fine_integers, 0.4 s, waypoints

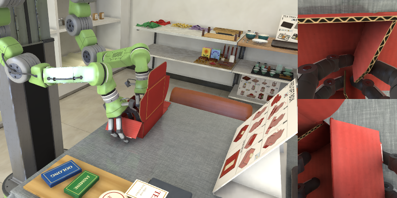R 516 -68 18, 39 20 -90, 5 -98 -20, 90, tips 18 -58 148, 18 47 146, -18 26 129, -18 -47 139. L 489 121 21, 18 2 -98, -3 100 1, 0, tips 20 16 146, 18 2 140, -18 -5 144, -18 11 145. Base. Camera 948 -790 551, -40 81 -42, 88 47 6
51608,-6850,1849,-28725,-70,-5942,8981,1846,-5849,14828,1842,4732,14650,-1842,2640,12864,-1842,-4749,13889,48895,12069,2112,-436,29589,236,0,2019,1574,14642,1842,224,13965,-1842,-522,14373,-1842,1084,14546,0,0,0

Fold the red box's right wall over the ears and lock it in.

51619,-6978,1807,-28744,-55,-5929,10834,1758,-7261,14349,1842,4754,14651,-1842,2549,12845,-1842,-5674,14237,48620,12024,1059,-350,29722,79,0,2042,-674,13626,1842,1852,12942,-1842,860,13657,-1842,-1001,13562,1,5,0
